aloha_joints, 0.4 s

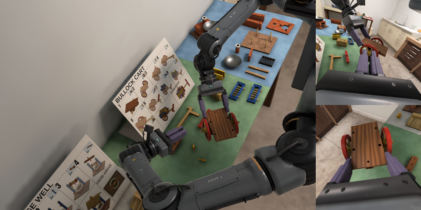R joints 90 31 -119 97 -38 41 -149, 369 -29 176, -52 57 -64, 73 68 1, 84. L joints 76 49 -108 83 -29 72 -143, 430 141 225, -42 -89 -16, -91 41 9, 10. Torso joints 573. Base. Camera 76 681 1234, 39 -48 -79, -85 -51 -12
[1.325, 0.850, -1.887, 1.452, -0.503, 1.265, -2.497, 0.10, 1.563, 0.534, -2.070, 1.697, -0.657, 0.718, -2.600, 0.89, 0.573, 0.000, 0.000, 0.000]

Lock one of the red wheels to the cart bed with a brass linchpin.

[1.101, 0.764, -1.743, 1.411, -0.380, 1.418, -2.480, 0.01, 1.563, 0.535, -2.069, 1.696, -0.657, 0.723, -2.602, 0.78, 0.573, 0.000, 0.000, 0.000]
